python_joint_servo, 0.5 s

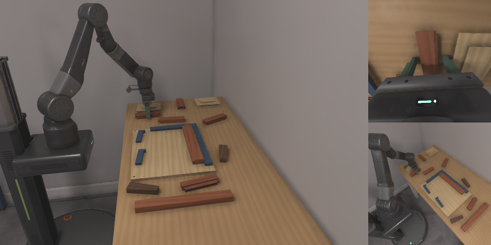R joints -39 42 96 0 42 -144, 454 234 18, 0 0 -100, -6 100 0, 69. Torso joints 469. Base. Camera 465 -1267 655, 11 90 -43, 99 -14 -3
arm.servo_j([-0.680, 0.728, 1.683, -0.004, 0.728, -2.521])
arm.gripper.move(0.069)
torso.move(0.469)
base.move(0.000, 0.000, 0.000)

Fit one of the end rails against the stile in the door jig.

arm.servo_j([-0.679, 0.731, 1.680, -0.005, 0.729, -2.521])
arm.gripper.move(0.030)
